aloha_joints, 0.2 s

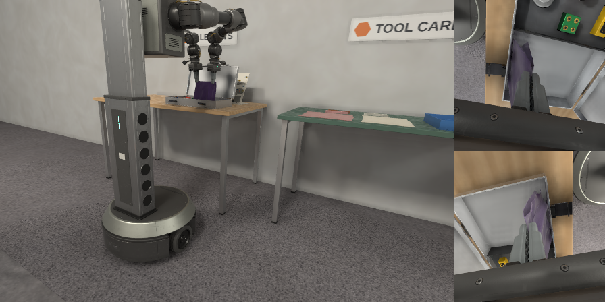R joints 100 13 -112 94 -64 5 78, 550 -89 987, 7 9 -99, -100 -4 -8, 2. L joints 101 7 -114 91 -62 6 87, 546 51 987, 8 -8 -99, 100 4 8, 2. Torso joints 804. Base. Camera -963 -1070 1007, 84 47 -28, 50 -87 4
[1.764, 0.130, -1.985, 1.596, -1.088, 0.109, 1.512, 0.02, 1.740, 0.235, -1.947, 1.634, -1.126, 0.084, 1.360, 0.02, 0.804, 0.000, 0.000, 0.000]

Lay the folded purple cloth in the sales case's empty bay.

[1.723, 0.115, -2.016, 1.493, -1.046, 0.071, 1.431, 0.00, 1.700, 0.209, -1.973, 1.517, -1.084, 0.055, 1.276, 0.00, 0.805, 0.000, 0.000, 0.000]
